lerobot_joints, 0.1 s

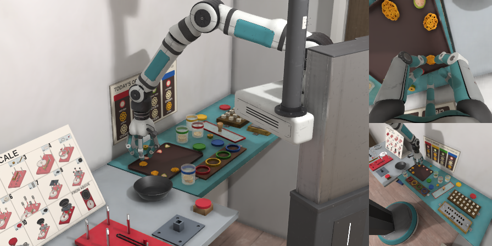R joints -32 69 75 0 36 -3, 582 327 55, 0 0 -100, 81 58 0, 38, tips 0 -27 146, 26 -8 147, 16 22 147, -16 22 147, -26 -8 147. Torso joints 835. Base. Camera -1065 1154 971, 78 -48 -40, -53 -85 -1
{"j1.pos": -32.1, "j2.pos": 69.1, "j3.pos": 74.8, "j4.pos": -0.1, "j5.pos": 36.0, "j6.pos": -3.5, "grip.pos": 24, "thumb_x.pos": 0.0, "thumb_y.pos": -26.9, "thumb_z.pos": 146.2, "index_x.pos": 26.2, "index_y.pos": -8.5, "index_z.pos": 147.0, "middle_x.pos": 16.1, "middle_y.pos": 22.2, "middle_z.pos": 146.8, "ring_x.pos": -15.9, "ring_y.pos": 22.1, "ring_z.pos": 146.8, "little_x.pos": -25.6, "little_y.pos": -8.4, "little_z.pos": 146.6, "t1.pos": 835.0, "forward.pos": 0.0, "left.pos": 0.0, "turn_left.pos": 0.0}

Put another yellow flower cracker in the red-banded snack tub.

{"j1.pos": -32.0, "j2.pos": 72.0, "j3.pos": 72.7, "j4.pos": -0.1, "j5.pos": 34.9, "j6.pos": -3.5, "grip.pos": 24, "thumb_x.pos": 0.0, "thumb_y.pos": -26.9, "thumb_z.pos": 146.1, "index_x.pos": 26.1, "index_y.pos": -8.4, "index_z.pos": 147.0, "middle_x.pos": 16.1, "middle_y.pos": 22.1, "middle_z.pos": 146.8, "ring_x.pos": -15.6, "ring_y.pos": 22.3, "ring_z.pos": 146.2, "little_x.pos": -26.1, "little_y.pos": -8.1, "little_z.pos": 146.3, "t1.pos": 835.1, "forward.pos": 0.0, "left.pos": 0.0, "turn_left.pos": 0.0}
